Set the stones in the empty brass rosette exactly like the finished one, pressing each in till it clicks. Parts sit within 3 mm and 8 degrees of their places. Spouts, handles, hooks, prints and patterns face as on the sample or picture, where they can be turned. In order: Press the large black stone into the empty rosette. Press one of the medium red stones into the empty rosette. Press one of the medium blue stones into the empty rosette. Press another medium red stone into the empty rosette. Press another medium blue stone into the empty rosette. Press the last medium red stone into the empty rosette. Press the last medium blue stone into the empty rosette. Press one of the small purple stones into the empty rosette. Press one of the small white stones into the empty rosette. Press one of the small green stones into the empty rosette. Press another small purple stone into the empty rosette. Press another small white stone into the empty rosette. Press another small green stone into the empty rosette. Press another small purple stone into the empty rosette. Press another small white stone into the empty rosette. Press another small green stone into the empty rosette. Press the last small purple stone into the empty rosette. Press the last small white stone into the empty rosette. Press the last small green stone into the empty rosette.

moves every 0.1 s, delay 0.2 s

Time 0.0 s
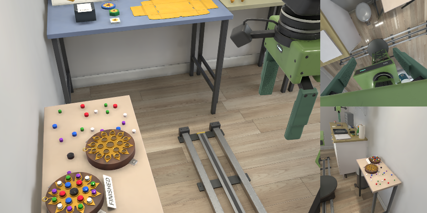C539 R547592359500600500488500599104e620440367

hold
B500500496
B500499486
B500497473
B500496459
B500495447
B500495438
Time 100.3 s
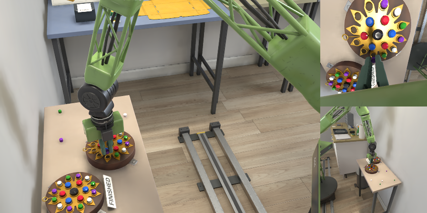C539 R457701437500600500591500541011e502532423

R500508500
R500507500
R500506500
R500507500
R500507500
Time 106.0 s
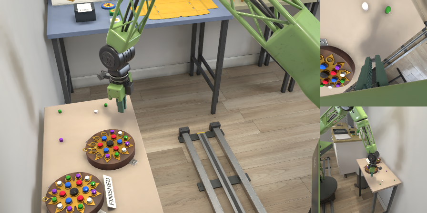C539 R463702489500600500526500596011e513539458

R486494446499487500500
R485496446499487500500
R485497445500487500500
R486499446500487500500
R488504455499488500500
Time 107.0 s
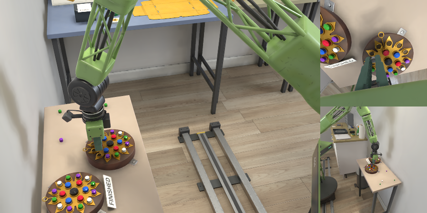C539 R450700440500600500480500598011e501534424

hold
hold
R500505500
R500509500
R500510500
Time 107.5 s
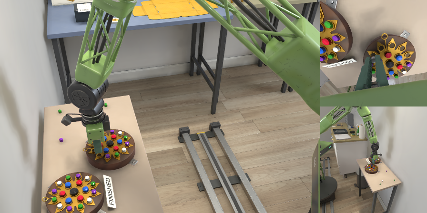C539 R450701439500600500476500597011e500535423

R500508500500499500500
R500506500
R500505500
R500506500
R500507500
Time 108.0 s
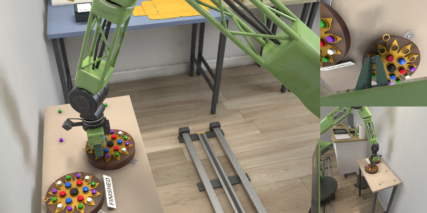C539 R450705439500600500476500597011e498538424

R500507500
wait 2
R500504500
R500502500500500500510
R500501500500500500505
hold
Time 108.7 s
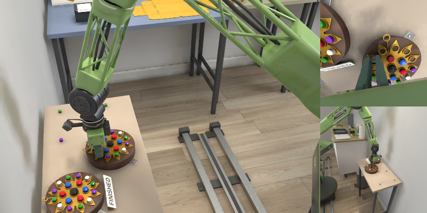C539 R450706439500600500476500597011e498538424

hold
R500499500
R500493500
R500485502500500500508
R500477510
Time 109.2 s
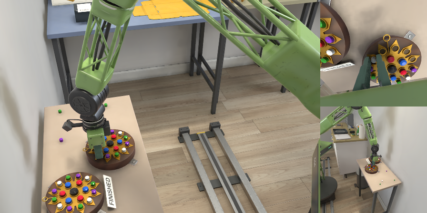C539 R450706439500600500476500597016e498538424

R499476522
R498484538
R496495550
R496505556
R497509555
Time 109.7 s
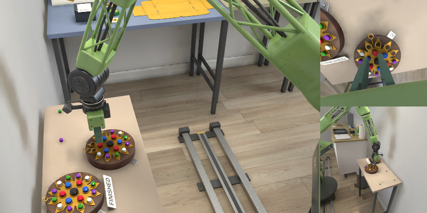C539 R449696451500600500476500597024e504533429

R497512555
R496512555
R496512555
R496512555
R497512555
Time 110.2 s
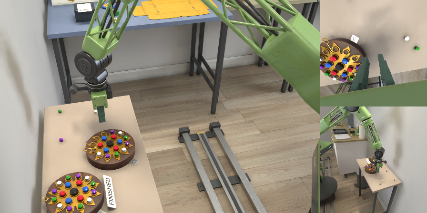C539 R447701481500600499476501597024e505542448

R497512553
R497511545
R497510536
R498507523
R499504514
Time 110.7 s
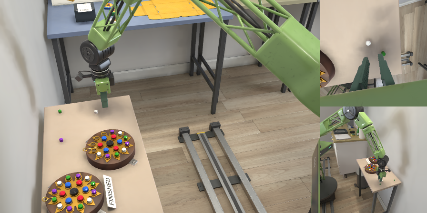C539 R446707507500600499476501597024e506553466

hold
R500501502
R500501500
hold
hold
hold
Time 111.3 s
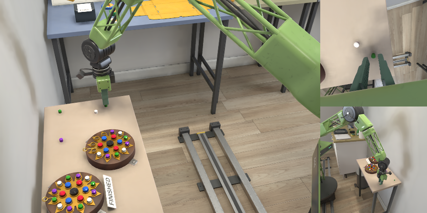C539 R445709513500600500476500597024e506557470

R500507500
R500514500
R500514500
R500506499
R500501499
R500501500
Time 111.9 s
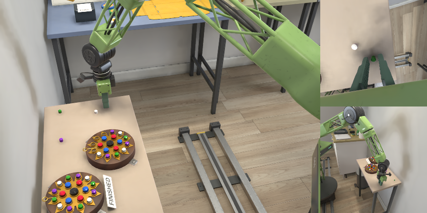C539 R445714513500600500476500597024e505560471

R500501501500500500476
hold
hold
hold
hold
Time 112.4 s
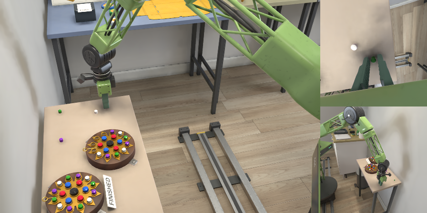C539 R445714513500600500476500597016e505561471

hold
R500499499
R500494498
R500488495
R500485484500498500500
